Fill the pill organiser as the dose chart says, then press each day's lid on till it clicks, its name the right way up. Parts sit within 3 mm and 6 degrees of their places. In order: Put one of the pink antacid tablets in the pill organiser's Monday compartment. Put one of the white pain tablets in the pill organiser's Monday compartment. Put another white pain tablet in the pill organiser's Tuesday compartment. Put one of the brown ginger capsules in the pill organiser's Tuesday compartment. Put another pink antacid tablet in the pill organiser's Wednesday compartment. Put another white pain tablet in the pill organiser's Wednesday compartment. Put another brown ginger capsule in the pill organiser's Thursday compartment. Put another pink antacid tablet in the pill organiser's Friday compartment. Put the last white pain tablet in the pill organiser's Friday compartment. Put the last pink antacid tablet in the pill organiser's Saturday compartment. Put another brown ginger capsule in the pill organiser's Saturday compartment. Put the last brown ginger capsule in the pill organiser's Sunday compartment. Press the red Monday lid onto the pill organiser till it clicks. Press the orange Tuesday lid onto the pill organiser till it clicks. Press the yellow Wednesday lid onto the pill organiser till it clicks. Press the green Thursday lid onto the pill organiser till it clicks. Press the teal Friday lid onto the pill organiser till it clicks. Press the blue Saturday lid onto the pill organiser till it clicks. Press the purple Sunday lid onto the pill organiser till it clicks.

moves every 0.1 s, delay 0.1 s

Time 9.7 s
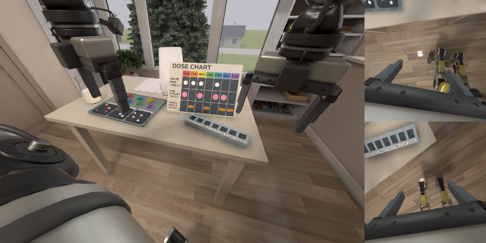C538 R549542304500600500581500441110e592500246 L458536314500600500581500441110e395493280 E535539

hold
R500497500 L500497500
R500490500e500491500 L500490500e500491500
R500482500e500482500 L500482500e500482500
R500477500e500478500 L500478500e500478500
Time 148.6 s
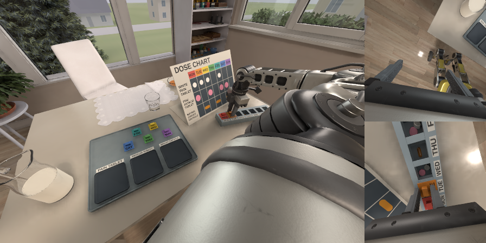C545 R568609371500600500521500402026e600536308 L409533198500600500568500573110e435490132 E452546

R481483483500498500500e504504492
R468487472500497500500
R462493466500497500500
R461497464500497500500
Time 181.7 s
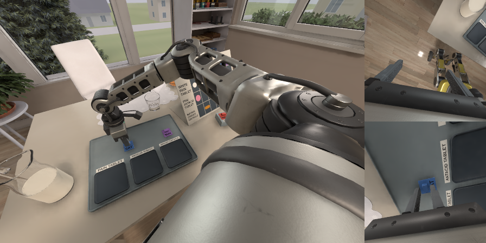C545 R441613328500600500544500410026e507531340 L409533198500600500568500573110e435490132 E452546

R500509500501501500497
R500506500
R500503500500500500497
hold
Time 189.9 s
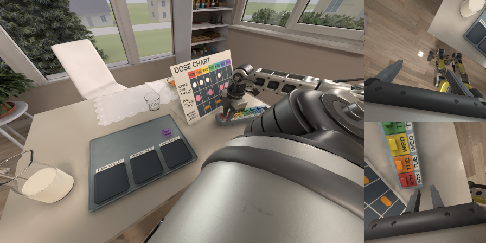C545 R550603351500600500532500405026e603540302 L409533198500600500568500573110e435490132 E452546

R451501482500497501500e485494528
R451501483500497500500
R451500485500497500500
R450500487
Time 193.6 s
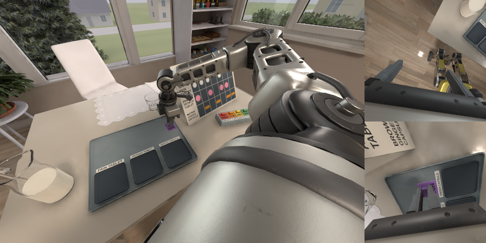C545 R493600345499600500541501409013e562525341 L409534198500600500568500573110e435490132 E452546

R551490494499502499500
R553496495499503499500
R553500499500503499500
R553501503500502500500
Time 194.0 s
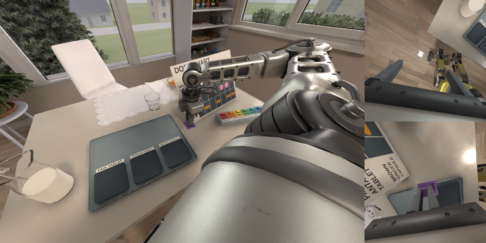C545 R516598342499600500538500407013e585531327 L409534198500600500568500573110e435490132 E452546

R553500508500502500500e539520457
R552500511500502499500e531519459
R551501514500502499500e524515462
R551500516500503499500e519510466
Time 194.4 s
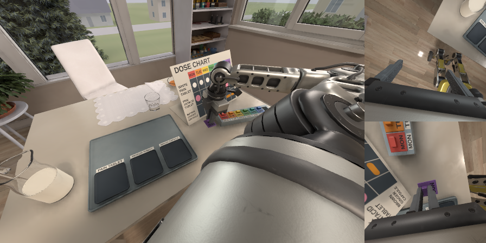C545 R539598347499600500535500406013e600539308 L409534198500600500568500573110e435490132 E452546

R551500518500503499500e514508471
R550500520500502499500e510506477
R549500521500502500500
R549501521500502500500
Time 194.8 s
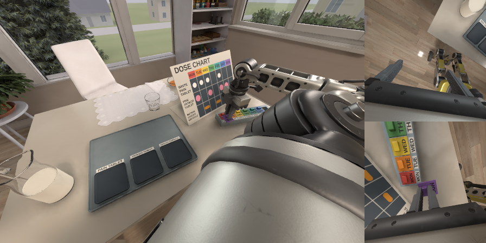C545 R562598355499600499531500405013e605541297 L409534198500600500568500573110e435490132 E452546

R548500523500502499500e502500495
R547500524500503499500e500500500
R547500524e499499503
R547500524501502500500e498499505
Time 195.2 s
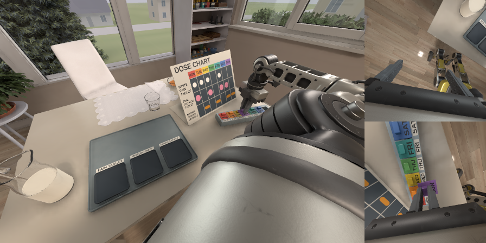C545 R583598364499600499528499404013e605541296 L409533198500600500568500573110e435490132 E452546

R547500524501502500500e496498511
R547501525500502499500e493497516
R547502525500503499500
R546502524
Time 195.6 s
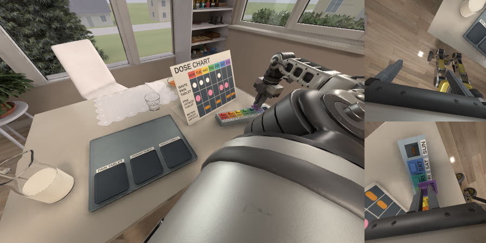C545 R605598374499600499524499403013e602540303 L409534198500600500568500573110e435490132 E452546

R541504522501502499500
R535506520
R524509515
R512513508
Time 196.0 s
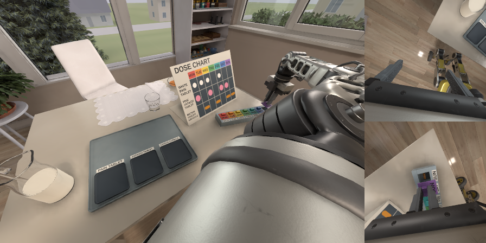C545 R621601382499600499522499402013e595537315 L409534198500600500568500573110e435490132 E452546

R505512504
R502507502
hold
hold
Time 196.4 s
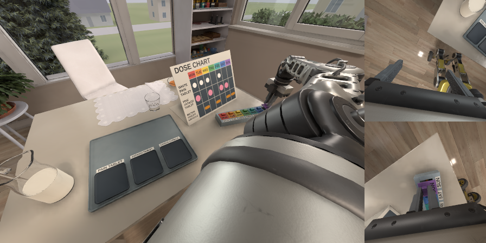C545 R622605382500600500522500403013e594537318 L409534198500600500568500573110e435490132 E452546

R500502502500501500500
R502505503
R501506502
R500506500500500499500
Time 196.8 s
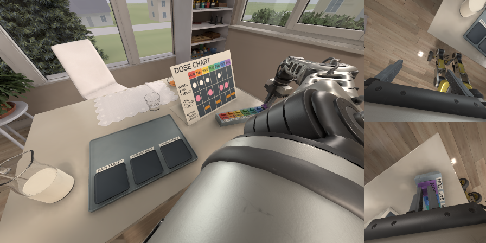C545 R622607383500600500522500402013e592537320 L409534198500600500568500573110e435490132 E452546

R500507500e499506500
R500508500
R500509500
R500512500
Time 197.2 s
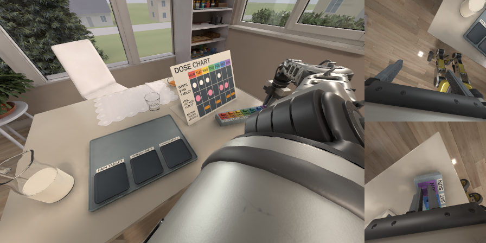C545 R622609383500600500521500402014e591539320 L409534198500600500568500573110e435490132 E452546

R501513501e496512501
R501517501e495520500
R500519501e494521500
R500519501e496516499
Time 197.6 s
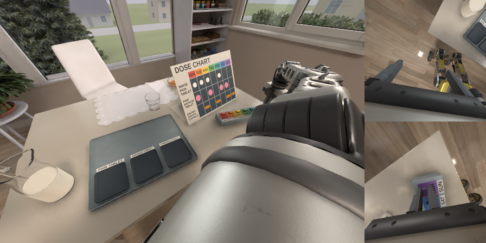C545 R623610384501600499522499402014e589544323 L409534198500600501568499573110e435490133 E452546

Re499510498
hold
hold
R501510501501500502500
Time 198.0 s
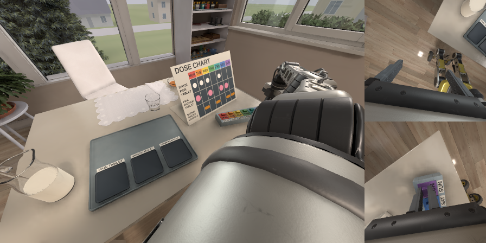C545 R623610384501600499522499402014e589545323 L409534198500600501568499573110e435490133 E452546

R501503502502500502512
R500501502
hold
hold
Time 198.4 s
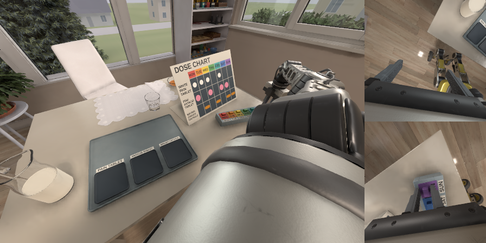C545 R623610383500600500522500402026e591544320 L409533198500600500568500573110e435490132 E452546

R500499500
R500492500
R500483500
R499472497
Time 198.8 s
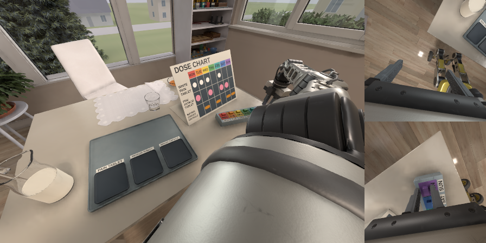C545 R622606383499600501522501402026e592543318 L409533198500600500568500573110e435490132 E452546

R499465493500500501540
R498463484500500501540
R496464473500500500540e521508467
R496469465500500499540
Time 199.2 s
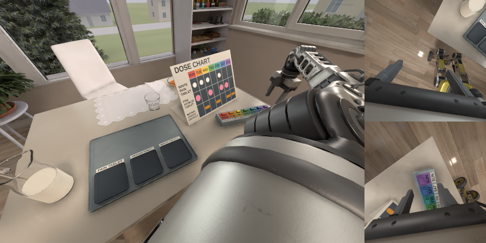C545 R621590376499600501522502402071e600542307 L409533198500600500568500573110e435490132 E452546

R496478462500501500539e519504461
R496487467e515498466
R496493475e511494475
R497497485e507493485
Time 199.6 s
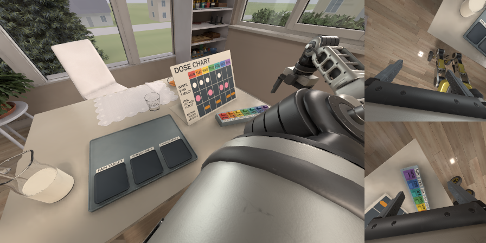C545 R619583363499600502521502402110e606543292 L409534198500600500568500573110e435490132 E452546

Re502498495
hold
R499501500499500500500
hold
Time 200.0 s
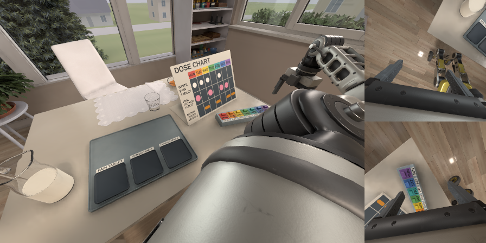C545 R619583361499600501521501402110e606542291 L409534198500600500568500573110e435490132 E452546

hold
hold
hold
hold
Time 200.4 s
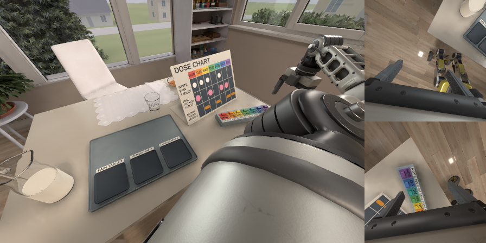C545 R619583361499600501521501402110e606542291 L409534198500600500568500573110e435490132 E452546

hold
hold
hold
hold
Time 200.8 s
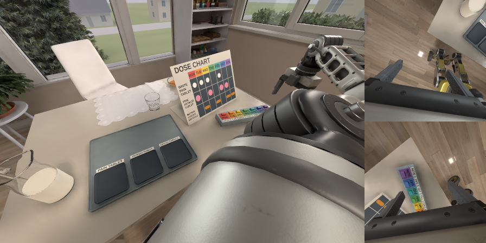C545 R619583361499600501521501402110e606542291 L409534198500600500568500573110e435490132 E452546

done
